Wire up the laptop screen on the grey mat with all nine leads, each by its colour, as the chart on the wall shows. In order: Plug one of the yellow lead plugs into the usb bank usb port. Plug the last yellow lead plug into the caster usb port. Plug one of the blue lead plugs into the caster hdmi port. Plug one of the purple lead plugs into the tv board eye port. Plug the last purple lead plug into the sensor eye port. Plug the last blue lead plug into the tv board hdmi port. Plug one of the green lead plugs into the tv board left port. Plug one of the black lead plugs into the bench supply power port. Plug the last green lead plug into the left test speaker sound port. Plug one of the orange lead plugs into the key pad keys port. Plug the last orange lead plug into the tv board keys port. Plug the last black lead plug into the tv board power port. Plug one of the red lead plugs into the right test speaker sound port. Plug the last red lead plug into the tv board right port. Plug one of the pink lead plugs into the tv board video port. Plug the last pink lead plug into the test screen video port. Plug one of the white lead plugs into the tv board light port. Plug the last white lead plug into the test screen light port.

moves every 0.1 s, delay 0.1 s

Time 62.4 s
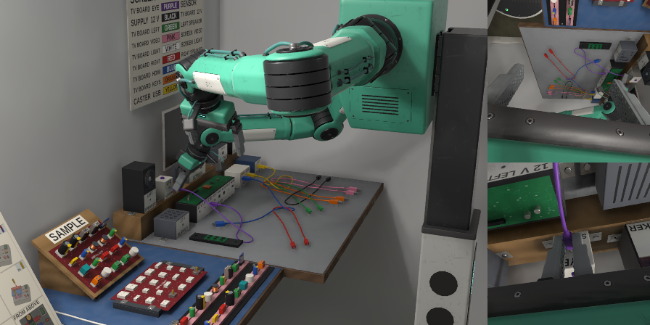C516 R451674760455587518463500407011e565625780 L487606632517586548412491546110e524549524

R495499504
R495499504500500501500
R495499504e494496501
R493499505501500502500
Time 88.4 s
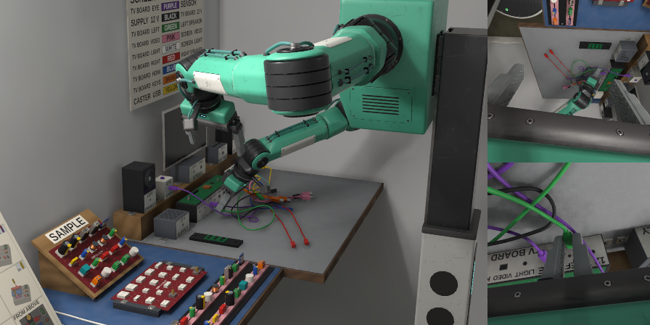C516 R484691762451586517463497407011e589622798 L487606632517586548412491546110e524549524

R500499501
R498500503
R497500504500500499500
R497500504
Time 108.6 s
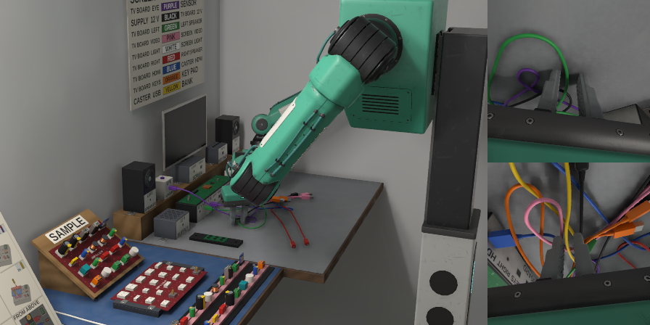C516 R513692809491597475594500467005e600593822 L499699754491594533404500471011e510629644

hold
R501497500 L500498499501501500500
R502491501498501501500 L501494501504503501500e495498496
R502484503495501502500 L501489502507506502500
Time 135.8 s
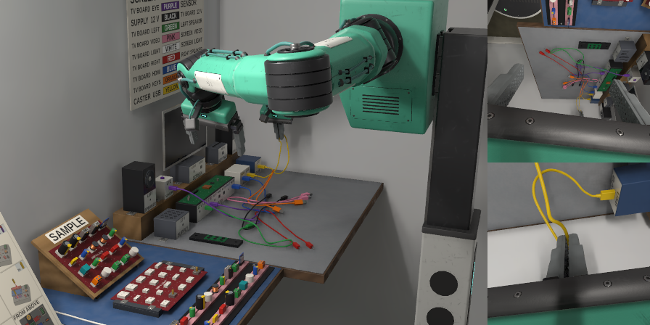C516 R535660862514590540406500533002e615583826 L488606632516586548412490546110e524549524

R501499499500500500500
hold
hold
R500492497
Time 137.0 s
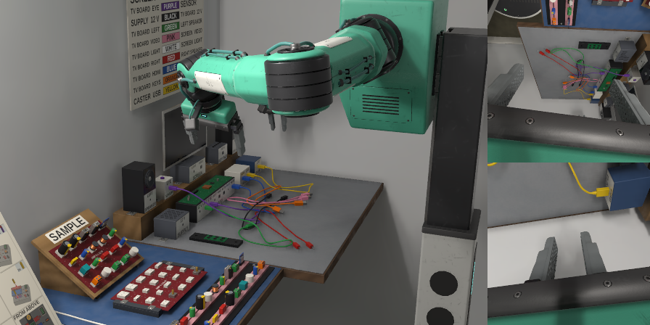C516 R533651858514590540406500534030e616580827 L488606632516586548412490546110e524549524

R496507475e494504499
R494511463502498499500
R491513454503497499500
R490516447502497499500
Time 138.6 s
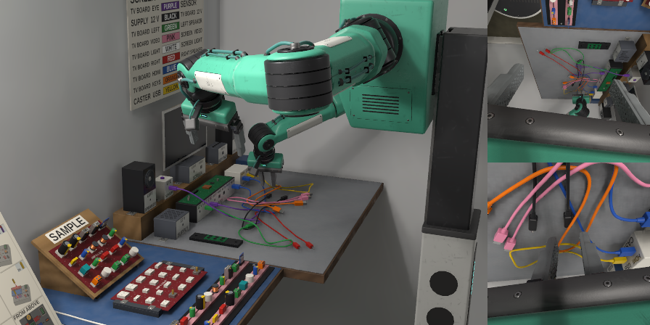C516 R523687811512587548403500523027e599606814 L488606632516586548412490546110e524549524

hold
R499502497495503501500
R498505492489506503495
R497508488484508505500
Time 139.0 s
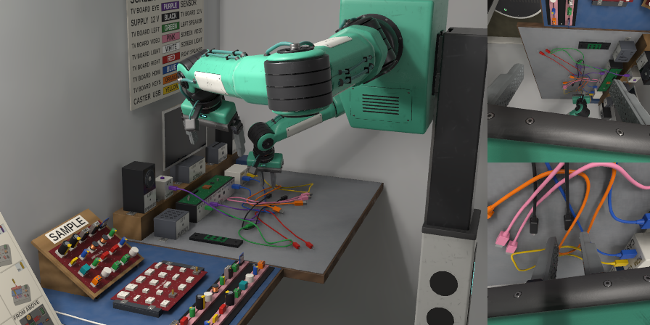C516 R523688810512589543403500526027e600607814 L488606632516586548412490546110e524549524

R497510486481509506500
R497513488483507506500
R498513492489505504500
R500514496495503502500
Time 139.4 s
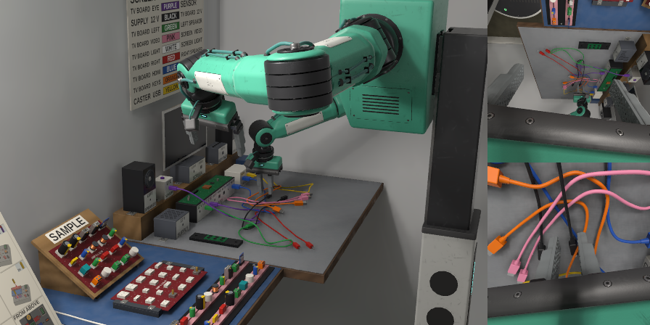C516 R521693805508598519407500537022e603608813 L488606632516586548412490546110e524549524

R500513499
R501508500
hold
hold
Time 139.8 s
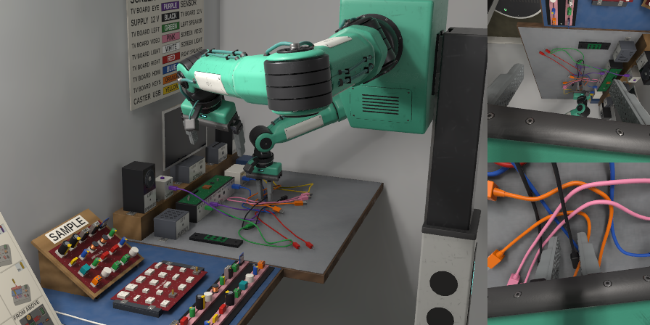C516 R521697804507598516408500538022e603610811 L488606632516586548412490546110e524549524

hold
hold
R500500505499499500500
R499500509498499501500
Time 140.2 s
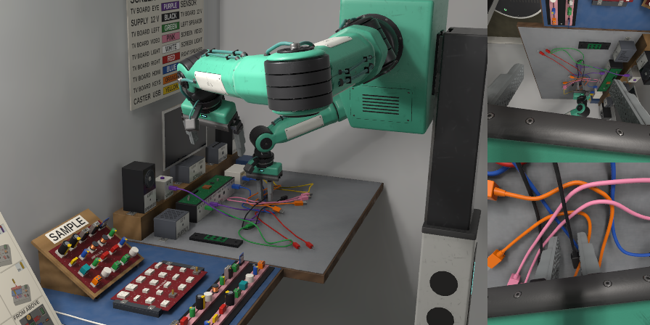C516 R521697804507598516407500538022e603610811 L488606632516586548412490546110e524549524

R501499512
R504499512
R506499513501500499500
R507499513503500499500e499495504
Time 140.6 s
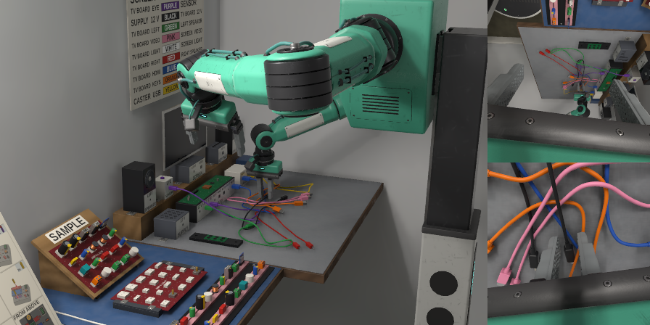C516 R521697809506599515407500537022e604609812 L488606632516586548412490546110e524549524

R506499511506500498500
R504499508507500497500
R502499504505500498500
hold
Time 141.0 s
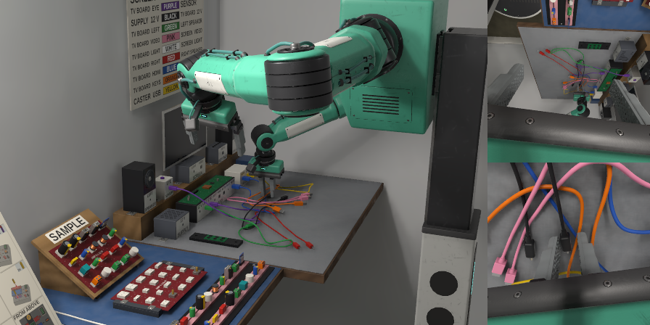C516 R523697814510597523407501537022e603607813 L488606632516586548412490546110e524549524

hold
R501491500
R502484500501500500487
R506486501504502499500
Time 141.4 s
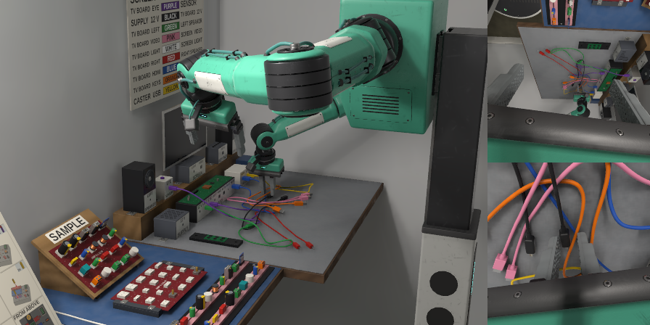C516 R523695814510597524407500537022e604607814 L488606632516586548412490546110e524549524

R510494501506504498489
R509501501506504498500
R506505500504503498500
R503504500
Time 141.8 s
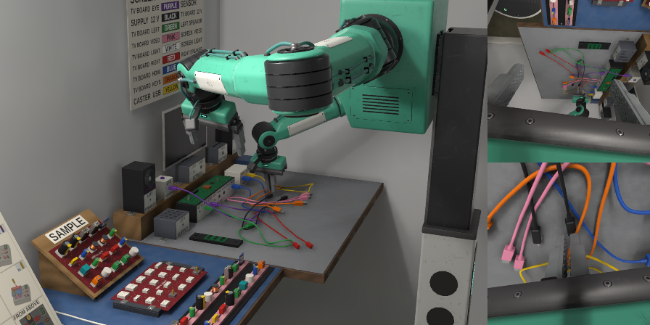C516 R526693814514594531409500542005e604606814 L488606632516586548412490546110e524549524

hold
R501500500
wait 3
R500500500
R500502500
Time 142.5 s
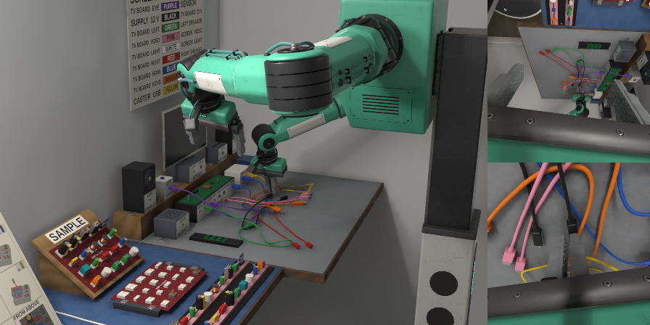C516 R527694814515594531410500543005e604607813 L488606632516586548412490546110e524549524

R500504500
R501504500
R501503500
hold
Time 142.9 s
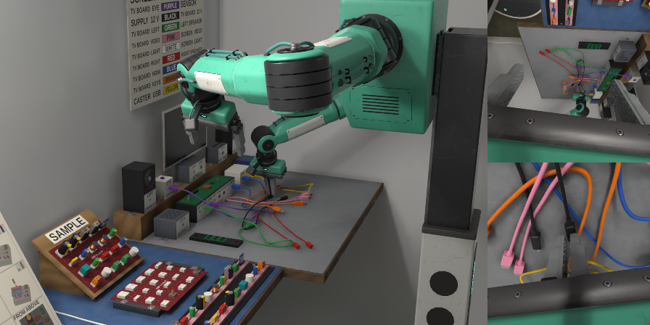C516 R526696814515594531410500543005e603608813 L488606632516586548412490546110e524549524

R502499500
hold
hold
hold
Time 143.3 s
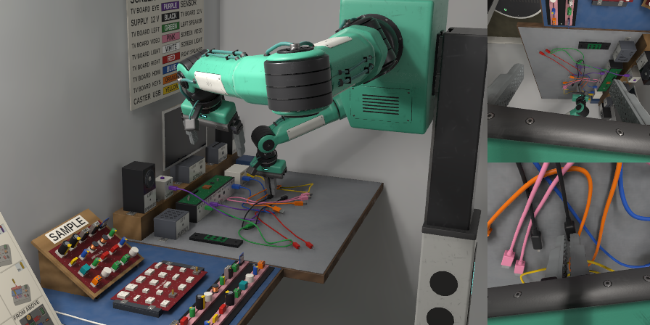C516 R527696814515594531410500543005e604608813 L488606632516586548412490546110e524549524

hold
hold
R502500500
R503501500
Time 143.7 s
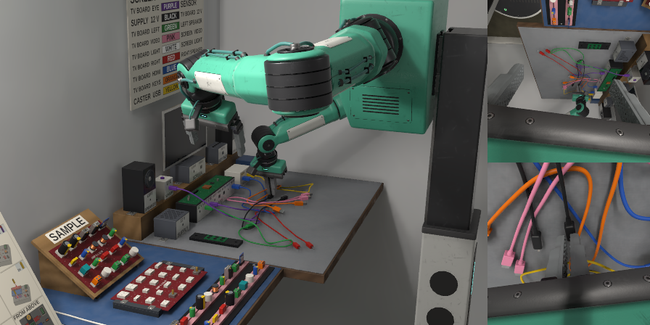C516 R527696814515594531410500543005e604608813 L488606632516586548412490546110e524549524

R504501499
R506502498
R508502497
R510502496
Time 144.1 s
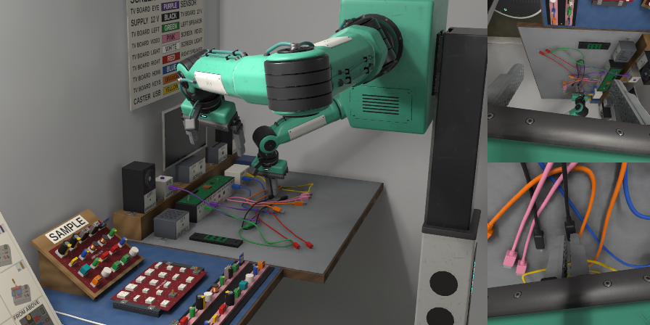C516 R528696814514594531410500543006e604608813 L488606632516586548412490546110e524549524

R509502496
R507502497
R505502498
hold
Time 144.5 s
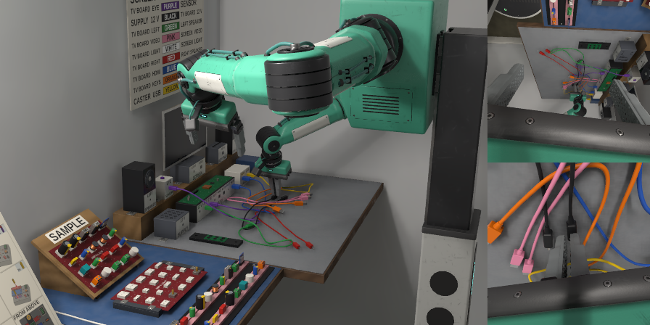C516 R530696813514594531410499543005e607608813 L488606632516586548412490546110e524549524

hold
R502495499
R502488499500500499513
R496483497505502497500
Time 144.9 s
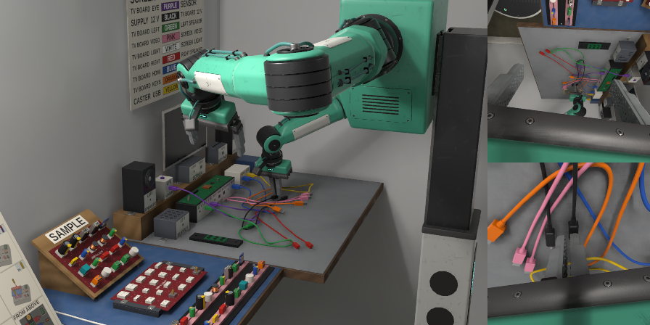C516 R531695812515594531410500543005e607607814 L488606632516586548412490546110e524549524

R491484494510504495521
R490488492510504494500
R493493494508503495500
R497496497505502498500
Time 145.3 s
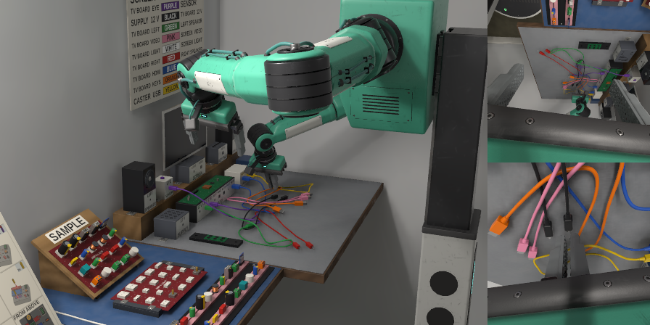C516 R527689810523588541412501547005e601609812 L487606632516586548412490546110e524549524

R500498499
hold
hold
hold
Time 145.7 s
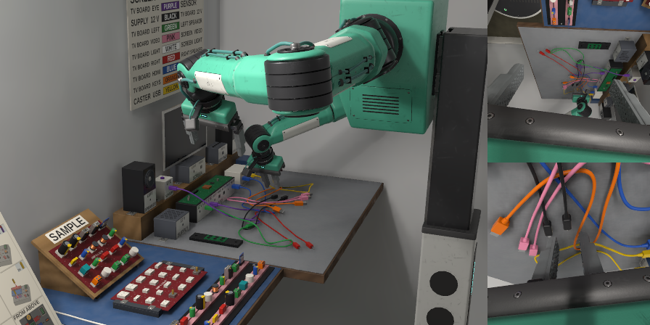C516 R527688810524587544412500548026e598610811 L488606632516586548412490546110e524549524

hold
hold
R502506502500503500497
R503512504500506500495
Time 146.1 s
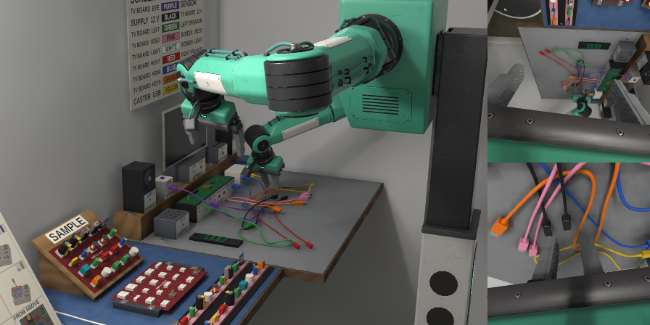C516 R527688810525587543413500549025e598610811 L488606632516586548412490546110e524549524

R503516505500506501500
R502517504500504501500
R502515503
R502511502e496502498
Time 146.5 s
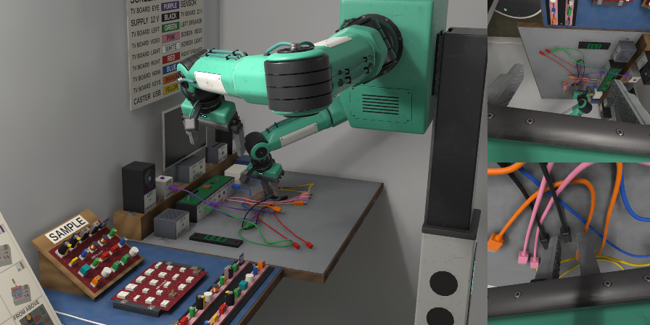C516 R527696811528587541417500555021e597613808 L488606632516586548412490546110e524549524

R502506501
hold
hold
hold
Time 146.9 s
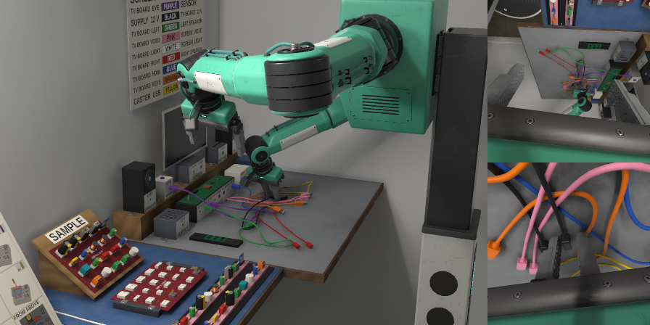C516 R528698812527587541417500555021e597614808 L488606632516586548412490546110e524549524

R501500500500500500479
hold
hold
hold
R501495499
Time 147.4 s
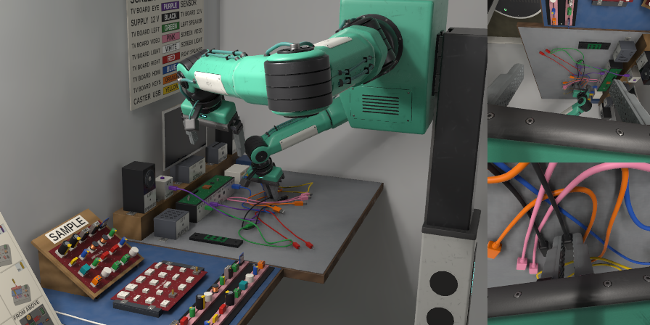C516 R528698812527587542417500555012e597614808 L488606632516586548412490546110e524549524

R501484499500499500500
R499471497500494500500
R495457493500484500500
R490449487500476500500e504478517
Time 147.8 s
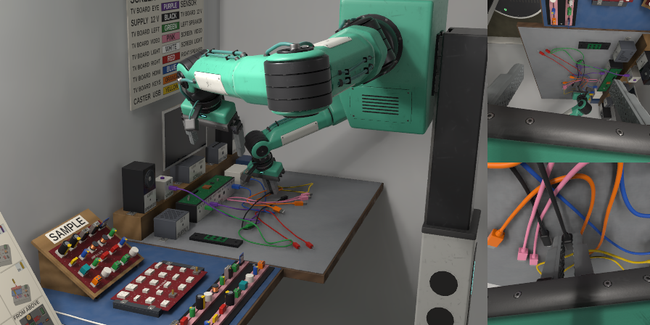C516 R527692811526587543414500552012e598611810 L488606632516586548412490546110e524549524

R487449480500473500500e500478515
R484458472500472499500e494485509
R479475461500472499500e485498499
R474489451500473500500e477507491
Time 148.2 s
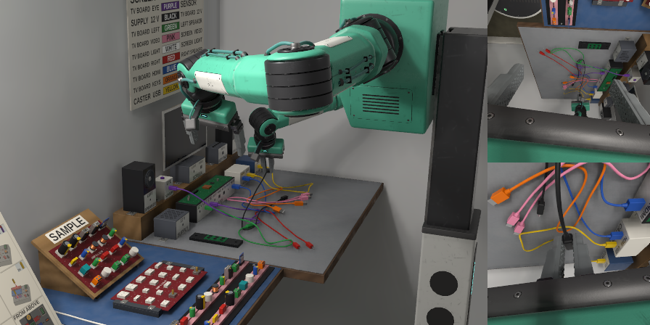C516 R522671803507587550401500515012e599603816 L488606632516586548412490546110e524549524

R472497447500474500500e473511487
R473499447500475500500e472511485
R473499447500475501500e472511484
R474499446499475501500e471510483
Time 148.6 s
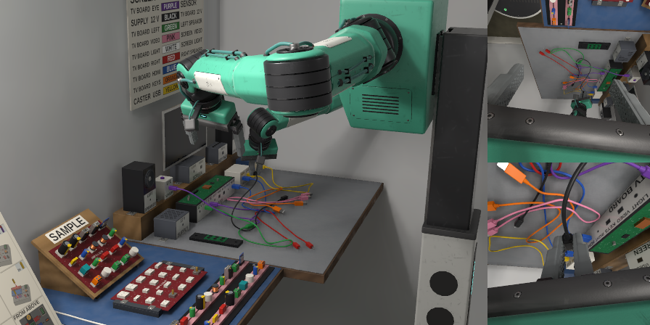C516 R509668781488586549403501475012e588607811 L487606632516586548412490546110e524549524

R474499447499475500500e470508483
R474500447500475500500e470506481
R474500447500475501500e470505480
R474499446499475501500e470503480
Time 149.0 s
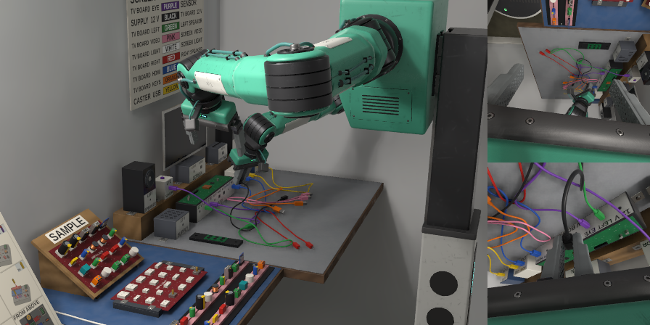C516 R497668757471586541419501441012e575610804 L488606632516586548412490546110e524549524

R475498446499475500500e470502479
R475501447499476500500e471501478
R475508453500478500500e474501478
R475515465500482501500e479502480
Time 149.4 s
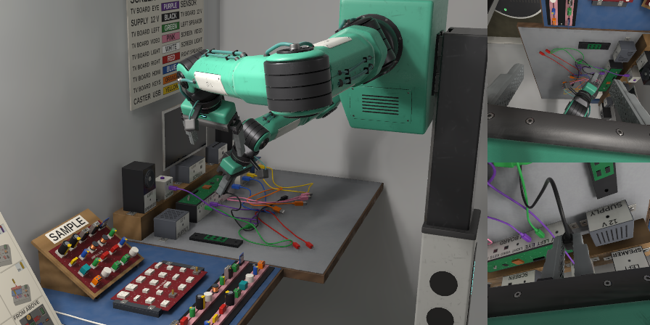C516 R485668734457586527447500415012e562612794 L487606632516586548412490546110e524549524

R479525484499490501500e489505485
R482533499499496500500e495507488
R484535507e498508488
R486533508e498508488
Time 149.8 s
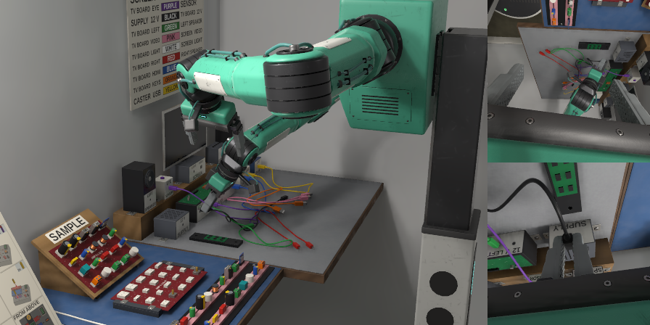C516 R474679724453586519463500407012e555613787 L487606632516586548412490546110e524549524

R489528507e498506489
R492520505e498504491
R497509503
hold
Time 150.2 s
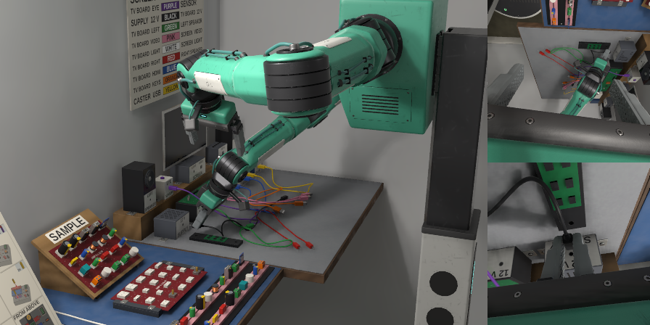C516 R468691727453586519463500407012e554616782 L487606632516586549412490546110e524549524

hold
hold
hold
R500499501
R498499502
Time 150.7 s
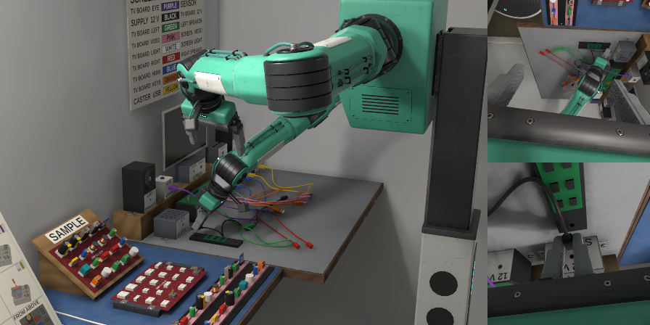C516 R468692727453586519463500407012e554616782 L488606632516586549412490546110e524549524

R497498502500500501500
R497498503
R496498503
R496499503
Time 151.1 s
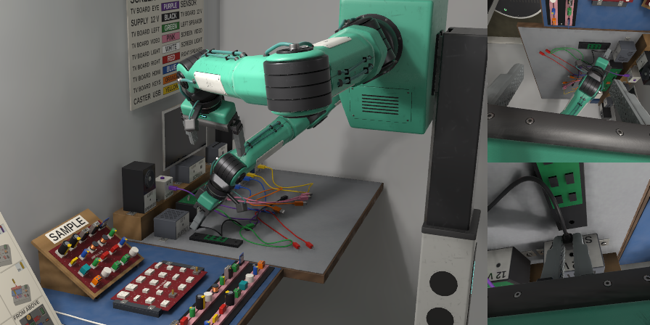C516 R467692728453586519463500407012e554616782 L487606632516586549412490546110e524549524

R496499503
R496499503
R496498503
R496498503
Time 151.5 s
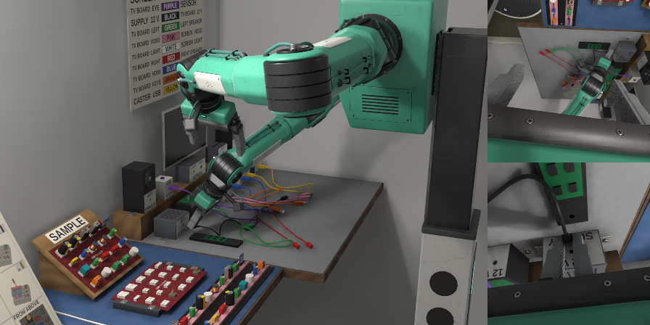C516 R464692729453586519463500407012e553616782 L488606632516586549412490546110e524549524

R495499503
R495499503
R493499504
R492501504500500501500
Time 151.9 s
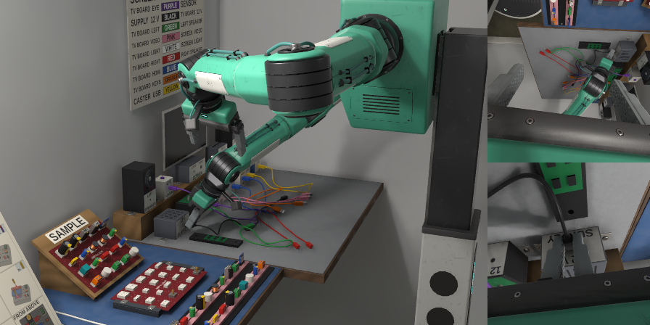C516 R463691729453586519463500407012e552615781 L488606632516586549412490546110e524549524

R491501505
R489501506501500502500
R487501506501500503500
R486501507
